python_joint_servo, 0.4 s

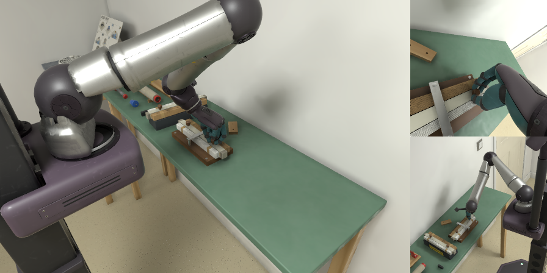R joints 23 72 55 118 68 -81 -30, 459 62 66, 0 1 -100, 61 -79 0, 9, tips 15 33 125, 24 57 125, 6 58 125, -10 42 56, -22 42 51. Torso joints 831. Base. Camera -29 -531 594, 50 66 -56, 77 -63 -5
arm.servo_j([0.410, 1.255, 0.957, 2.055, 1.192, -1.420, -0.517])
arm.gripper.move(0.009)
arm.move_thumb(0.015, 0.033, 0.125)
arm.move_index(0.024, 0.057, 0.125)
arm.move_middle(0.006, 0.058, 0.125)
arm.move_ring(-0.010, 0.042, 0.056)
arm.move_little(-0.022, 0.042, 0.051)
torso.move(0.831)
base.move(0.000, 0.000, 0.000)

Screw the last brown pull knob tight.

arm.servo_j([0.343, 1.399, 1.065, 1.661, 1.747, -1.705, 0.040])
arm.gripper.move(0.000)
arm.move_thumb(0.017, 0.050, 0.119)
arm.move_index(0.022, 0.049, 0.123)
arm.move_middle(0.006, 0.051, 0.122)
arm.move_little(-0.021, 0.041, 0.051)
